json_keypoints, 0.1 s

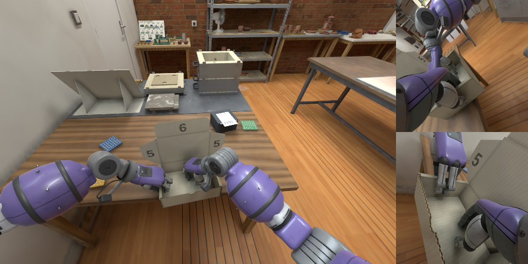R 502 -15 757, 0 -1 -100, 69 72 -1, 24, tips 15 29 123, 23 68 124, 6 69 124, -10 41 58. L 461 119 782, 13 -2 -99, -11 99 -3, 9, tips 16 -48 123, 24 -73 125, 6 -71 124, -10 -43 56. Base. Head -4 42. Camera 172 -6 1312, 74 -6 -67, -8 -100 0
{"right": {"points": [501.9, -14.1, 876.8, 486.5, -30.6, 756.9, 517.0, 1.2, 756.7], "thumb": [15.2, 29.3, 123.3], "index": [22.7, 67.7, 124.4], "middle": [6.1, 69.1, 123.8], "ring": [-9.7, 41.0, 57.8]}, "left": {"points": [445.6, 121.4, 900.5, 459.4, 133.4, 781.0, 462.5, 104.5, 782.0], "thumb": [16.1, -48.0, 123.1], "index": [23.9, -72.6, 124.6], "middle": [6.0, -71.5, 124.4], "ring": [-10.2, -42.6, 56.0]}, "base": [0.0, 0.0, 0.000], "head": [-0.075, 0.729]}

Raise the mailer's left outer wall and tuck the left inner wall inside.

{"right": {"points": [501.6, -14.6, 873.1, 484.5, -32.7, 753.3, 517.6, 2.0, 752.9], "thumb": [15.2, 26.3, 123.8], "index": [23.3, 69.6, 124.6], "middle": [6.1, 70.6, 124.3], "ring": [-9.7, 41.7, 56.4]}, "left": {"points": [447.4, 120.4, 895.0, 458.1, 131.7, 775.3, 460.9, 106.3, 775.9], "thumb": [15.7, -52.1, 122.1], "middle": [6.0, -71.2, 124.2], "ring": [-10.3, -43.0, 56.4]}, "base": [-0.1, 0.0, 0.000]}
